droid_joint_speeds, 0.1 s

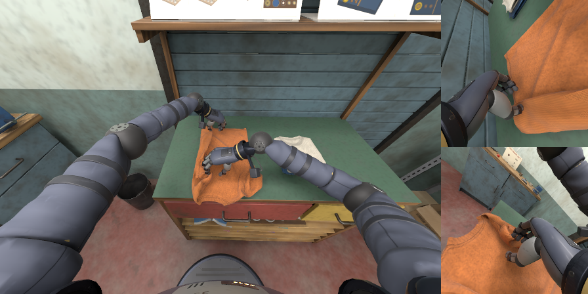R joints 50 33 -61 106 83 -55 -31, 454 22 837, 2 25 -97, 5 97 26, 34, tips 15 22 124, 21 72 125, 4 72 125, -12 72 122, -28 74 109. L joints 80 6 -89 35 102 -50 -62, 736 26 825, 28 14 -95, -22 97 8, 34, tips 15 -23 124, 21 -71 125, 4 -71 125, -12 -72 122, -28 -74 109. Torso joints 622. Base. Head 0 47. Camera 130 0 1333, 68 0 -73, 0 -100 0

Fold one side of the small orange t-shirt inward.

[0.10, 0.07, -0.01, 0.13, -0.13, -0.09, 0.26, 0.59, 0.000, -0.013, 0.000, 0.000, 0.010, 0.000, 0.000, 0.000, 0.000, 0.000, 0.013, 0.000, 0.000, 0.013, 0.000, 0.05, 0.05, -0.02, 0.13, -0.05, 0.03, 0.20, 0.59, 0.000, 0.012, -0.001, 0.000, -0.011, 0.001, 0.000, -0.011, 0.000, 0.000, -0.012, 0.000, 0.000, -0.013, 0.000, 0.000, 0.000, 0.000, 0.00, 0.00, 0.00]
